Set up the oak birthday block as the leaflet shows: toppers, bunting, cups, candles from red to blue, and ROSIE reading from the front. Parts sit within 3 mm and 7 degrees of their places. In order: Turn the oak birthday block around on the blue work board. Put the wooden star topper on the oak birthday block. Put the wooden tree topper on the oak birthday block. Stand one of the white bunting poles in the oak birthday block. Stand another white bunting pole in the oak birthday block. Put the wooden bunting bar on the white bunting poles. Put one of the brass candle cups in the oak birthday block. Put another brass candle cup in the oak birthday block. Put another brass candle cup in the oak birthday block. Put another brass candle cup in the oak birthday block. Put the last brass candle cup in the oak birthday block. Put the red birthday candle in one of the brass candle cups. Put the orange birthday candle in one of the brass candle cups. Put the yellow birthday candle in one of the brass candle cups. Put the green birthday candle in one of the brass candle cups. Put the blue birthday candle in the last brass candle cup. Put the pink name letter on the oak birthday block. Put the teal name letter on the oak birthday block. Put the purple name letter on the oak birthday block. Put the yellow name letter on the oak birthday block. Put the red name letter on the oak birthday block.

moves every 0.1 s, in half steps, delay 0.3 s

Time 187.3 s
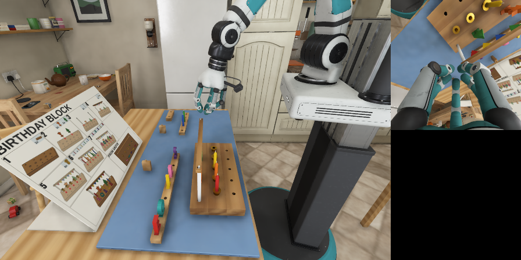C531 R508566410476597500403476506021t500482647i518495647m511515647r489515647l483494647e597435424

R451528620
R451538617502500499500
R452548609
R460564593503500500500
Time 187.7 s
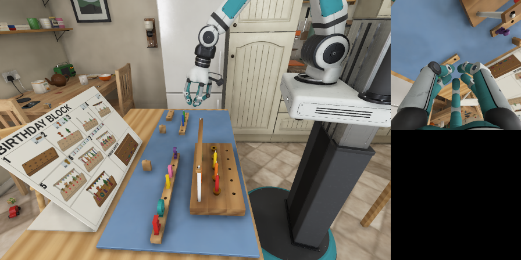C531 R498570436478597500403478507021t500482647i518495647m511515647r489515647l483494647e587438430

R469574572
R482570541
R493560516
R500548503
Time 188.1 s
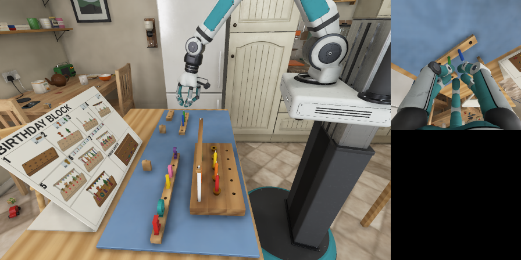C531 R488582458479598501402479506021t500482647i518495647m511515647r489515647l483494647e573446440

R503536500
R503520500
hold
hold
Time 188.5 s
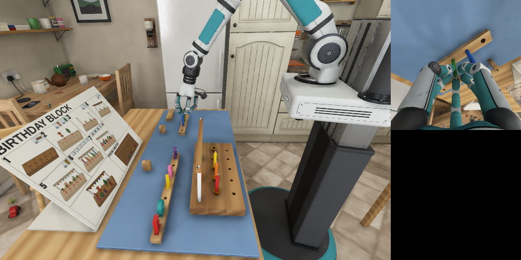C531 R486594462478598501403478506021t500482647i518495647m511515647r489515647l483494647e563454444

hold
Rt500504500i496501500m498497500r502496500l504501500
Rt500506500i495501500m497496500r503495500l505502500
Ri494502500m497495500r503495500l506502500
Rt500506499i494502499m497495499r504495499l506502499
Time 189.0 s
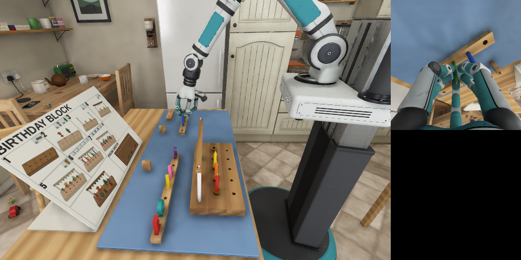C531 R486595462478598501403478506021t500482647i518495647m511515647r489515647l483494647e562455444

Rt500506499i494502499m497495499r504495499l506502499
Rt500504500i494502500m497495500r504495500l506502500
Rt500502499i497501498m498498498r502497498l503501498
Rt500504497i494502496m496495496r504493495l507502496
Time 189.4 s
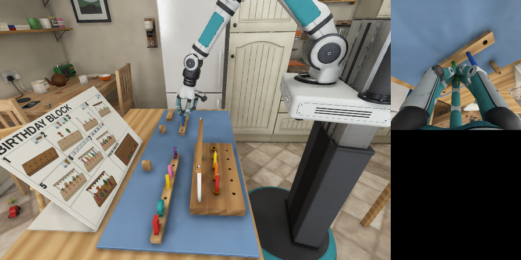C531 R486595462478598501403478506009t500488647i512496647m508511647r493510647l488496647e562455444

R503494500i494502495l506502495
R501478502r504494496
R507462499
R516452495
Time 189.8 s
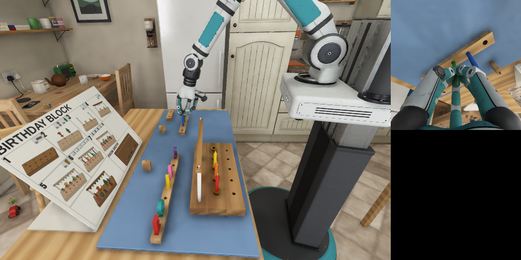C531 R486595462478598501403478506007t500489647i511497647m507510647r493509647l490497647e562455444

R531444477
R550438454
R563440428
R566448410
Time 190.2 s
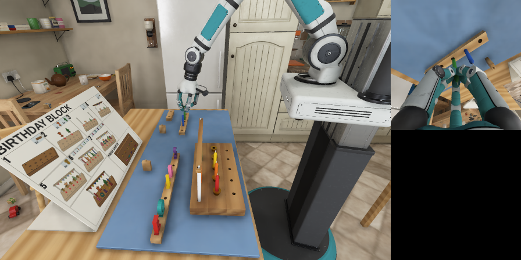C531 R488587460478598501403478506007t500489647i511497647m507509647r493509647l490497647e566451443

R561458398
R555466390
R551472386
R547478384
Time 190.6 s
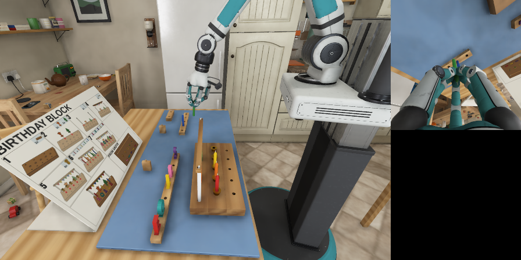C531 R501575444478597502403477506007t500489647i511497647m507509647r493509647l490497647e582441435

R542486381
R536494377497500497500
R528502376
R524514377
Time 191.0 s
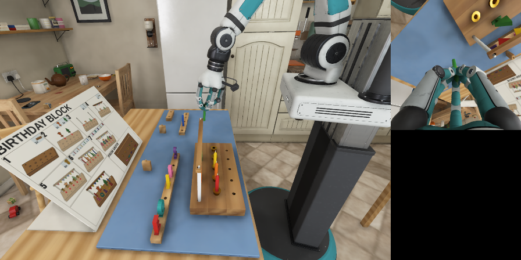C531 R511570418478597502403478506007t500489647i511497647m507509647r493509647l490497647e595436427

R516530386
R508548406
R502554436
R502548470
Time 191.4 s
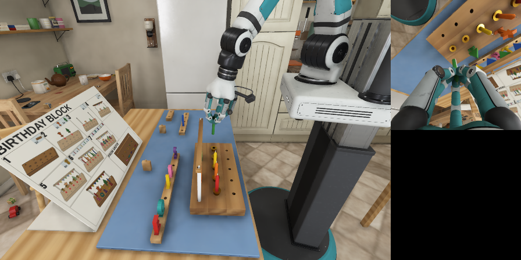C531 R517571392479598502403479506007t500489647i511497647m507509647r493509647l490497647e596436420

R499532493
R501514502
hold
hold
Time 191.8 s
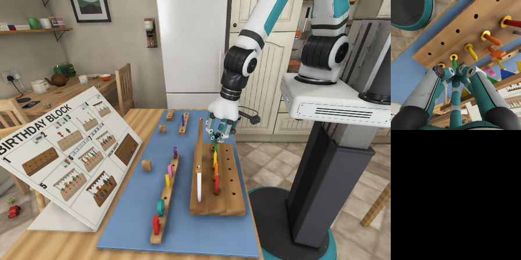C531 R518582380479598502402479506007t500489647i511497647m507509647r493509647l490497647e587440411

hold
R498500501
R496504501
hold
R501502502
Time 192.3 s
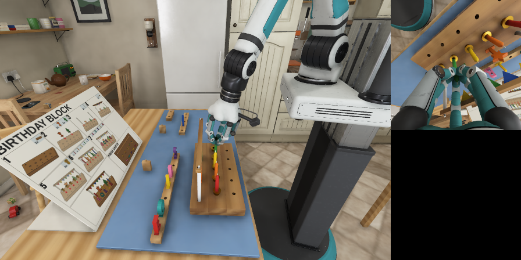C531 R518583380479598501402479506007t500489647i511497647m507509647r493509647l490497647e585441410

R503504503
R503506503
R501508502
R503510500
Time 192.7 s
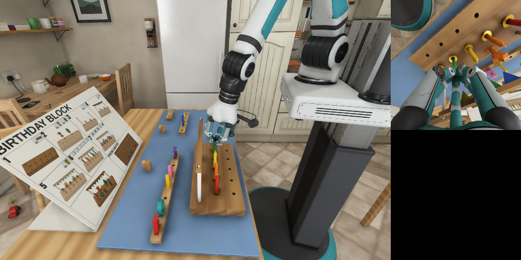C531 R517584380479598501402479506007t500489647i511497647m507509647r493509647l490497647e584442410

R503510500
R503510500500500503500
R501508502501500504500i495502497m497496497r504494496
R501508502501500504500
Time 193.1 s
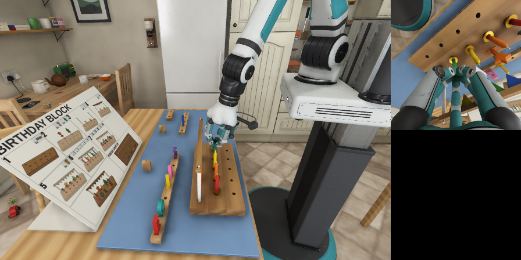C531 R517586380479598501402479506007t500489647i511497647m507509647r493509647l490497647e583443409

R501508502499500506500
R503508500499500506500
R503504500
hold
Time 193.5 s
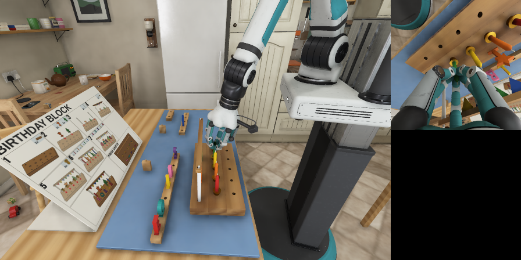C531 R517588380477597502403477506007t500489647i511497647m507509646r494509647l490497647e581443408

hold
R501502502t500502499i498501499m498498499r502497498l502501499
Rt500501500i499500500m500499500r500499500l501500500
Rt500499500i501500500m500501500r499500500l499500500
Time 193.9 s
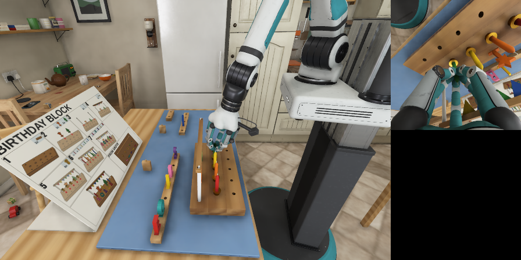C531 R517590380475597502403475506007t500489647i511497647m507510646r494509647l490497647e581444407

Rt500499500m501501500r499500500
R504500502t500498499i501499499r500501499l499499499
Rt500498500i501499500r500501500l499499500
R504492502t500495500i504498500m503504499r497504499l495498500
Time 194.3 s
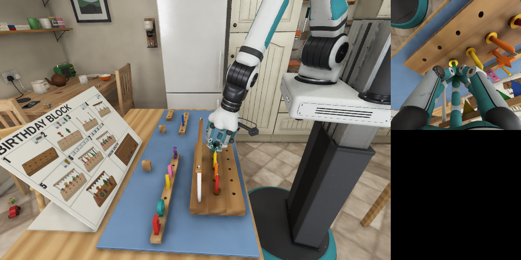C531 R517590380474597502404474506009t500489647i511497647m508511647r493510648l489497647e581444407

R504488502t500495500i505498500l495498500
R504480502i504499500m502503500
R505472503t500498500
R508466509
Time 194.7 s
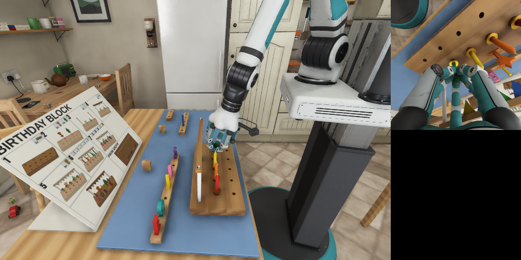C531 R517590380475597502404475506012t500486647i513496647m509512647r492512647l487496647e581444408

R508462519l499500500
R508458538
R506456557
R502460584
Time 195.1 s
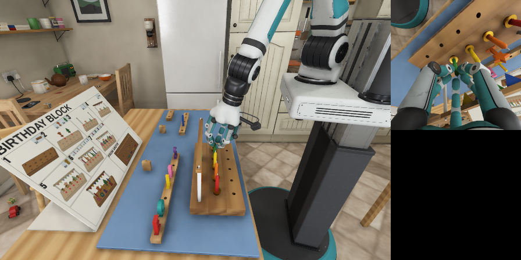C531 R518584381474597501404474506020t500482647i517495647m511515647r490515646l483494647e586441410

R497468606
R486480615500500497500
R473492615
R458504612502500496500
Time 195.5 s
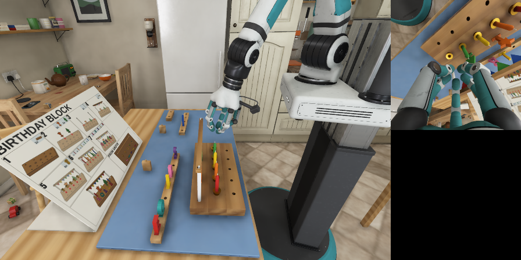C531 R519576393474597501404474506020t500482647i517495647m511515647r490515647l483494647e594436419

R448514610502500496500
R437522603
R429528597502500499500
R424534591
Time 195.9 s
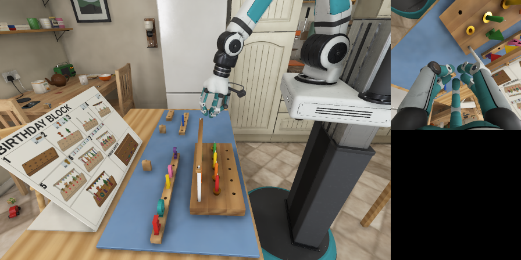C531 R513573417477597501403477506020t500482647i517495647m511515647r489515647l483494647e594436426

R424538583
R431540570
R443542554
R467544532
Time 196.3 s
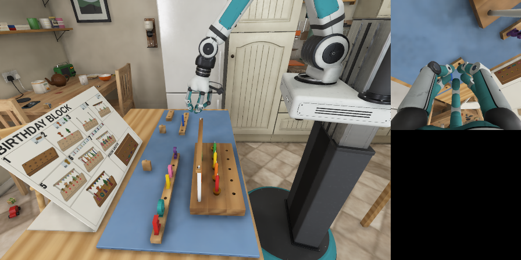C531 R498579438479598501402479506020t500482647i517495647m511515647r489515647l483494647e579442433

R486542514
R497536503
R500530500
R501518502
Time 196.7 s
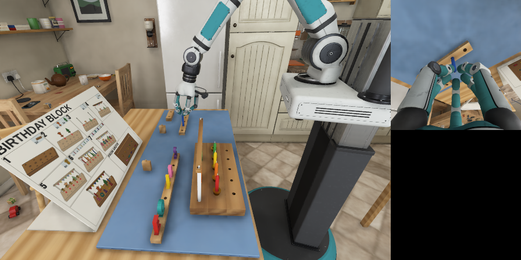C531 R486589450479598501402479506020t500482647i517495647m511515647r489515647l483494647e565451438

hold
hold
hold
R503498500
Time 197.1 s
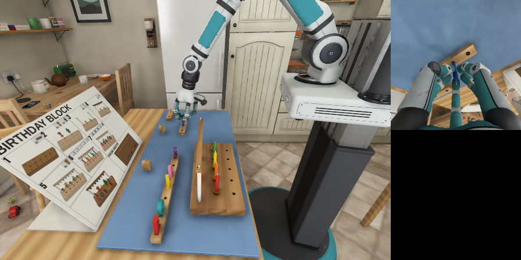C531 R485596450478598501403478506020t500482647i517495647m511515647r489515647l483494647e561454439

hold
R504498499
hold
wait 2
Rt500503500i497501500m498497500r502497500l503501500
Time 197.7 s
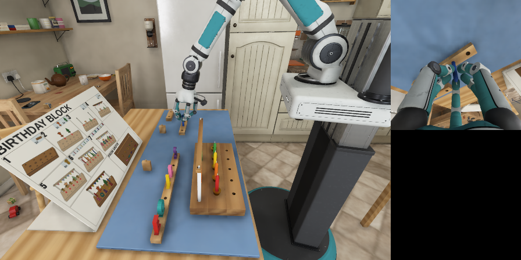C531 R485596450478598501403478506020t500482647i517495647m511515647r489515647l483494647e561454439

Rt500505500i495501500m497496500r503496500l505502500
Rt500505500m497496500r503496500
Rt500505500i495502500m497496500r503496500l505502500
Rt500505500i495502500m497496500r503496500l505502500
Rt500505500i495502500m497496500r503495500l505502500
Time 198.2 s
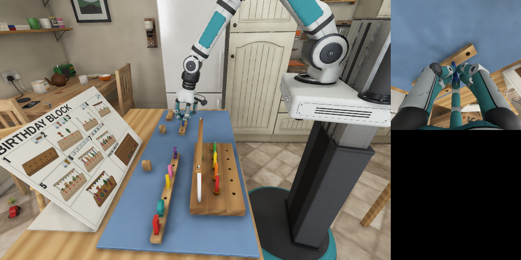C531 R485596450478598501403478506014t500485647i514495647m509512647r491512647l485495647e561454439

Rt500500499i493502500m496495499r500499499
Rt500503499i494502499m498496498r502496498l504501498
Rt500506497i493502495m495493495r505493495l508502495
Rm496494495
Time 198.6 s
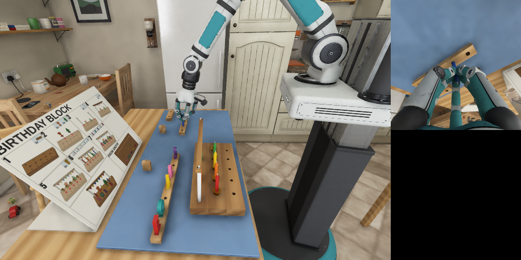C531 R485595450478598501403478506008t500489648i511497648m507510648r493510648l489497648e561454439

R501492502t500505497i495502495m497495496r505494496l507502496
R501478502
R503464497t500504498
R506454492
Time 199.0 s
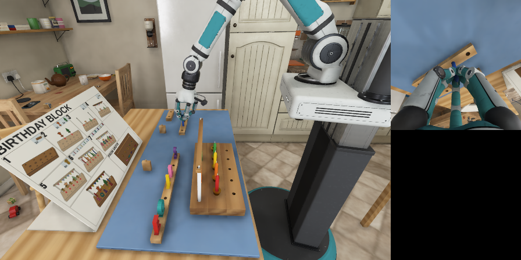C531 R485595450478598501403478506007t500490647i510497648m506509647r493510647l489497647e561454439

R519448476
R536442455
R553440436
R566444426
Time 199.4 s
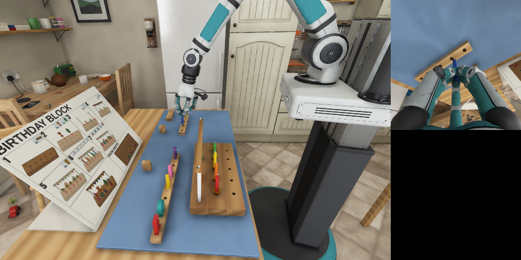C531 R486587449478598501403478506007t500489647i510497647m507509647r494510647l489497647e565451438

R572452420
R572460415t500505497m496495497l507502496
R570470409i493503496r504493496
R565480403499500496500
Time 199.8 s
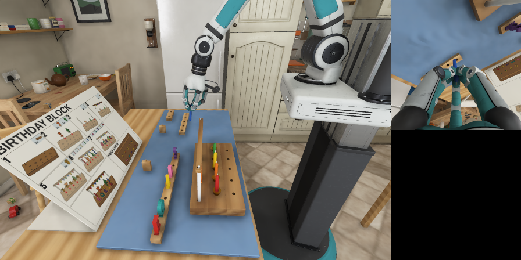C531 R498575434478597502403478506007t500489647i510497647m507509647r494510647l489497647e580441431

R556496398m495495497
R546512395
R534530405
R522550425
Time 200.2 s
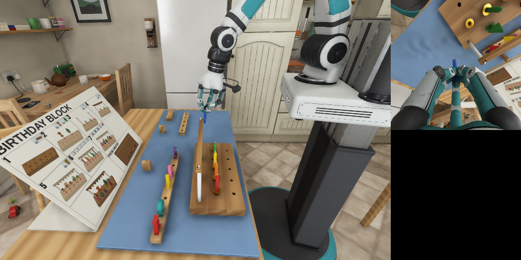C531 R512570414479598502402479506006t500490647i510497647m507509647r493510647l489497647e594436426

R512554451
R505546478
R503528495
hold
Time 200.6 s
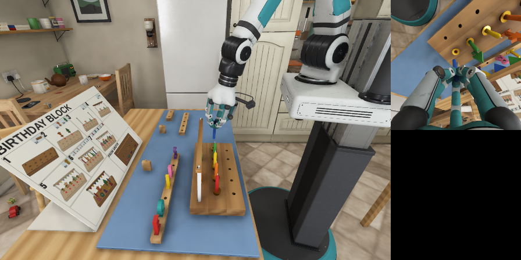C531 R518578395479598502402479506006t500490647i510497647m506509647r493510647l489497647e592437419

R501500502498500501500
hold
Ri494502497l508502496
hold
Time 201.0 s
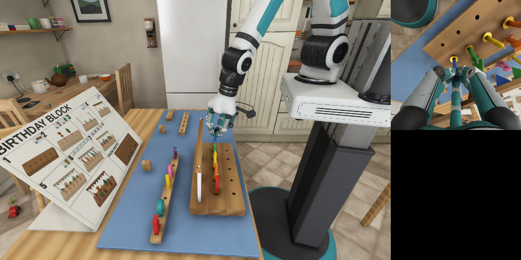C531 R519583393479598502402479506006t500490647i510497647m506509647r493510647l489497647e587439416

hold
R501500502
R500500503
R500502503
hold
R501504502
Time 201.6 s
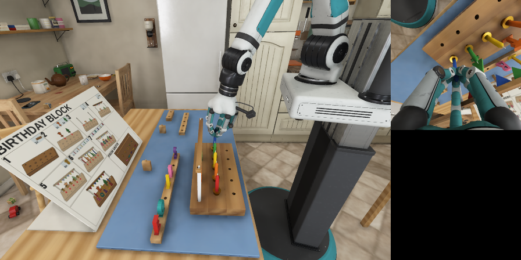C531 R518583393479598501402479506006t500489647i510497647m506509647r493510647l489497647e587439416

R503506503
R503508503
R503510500
R503510500
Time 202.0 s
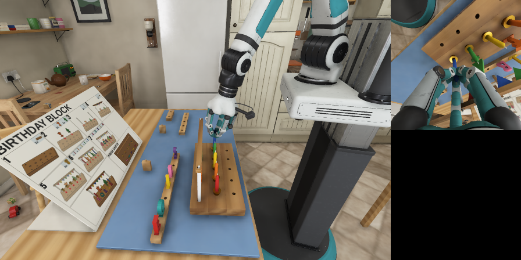C531 R518584393479598501402479506006t500489647i510497647m506509647r493510647l489497647e586440416

R500510500500502503500
R500510500499502506500
R503508500499500506500
R501508502501500504500
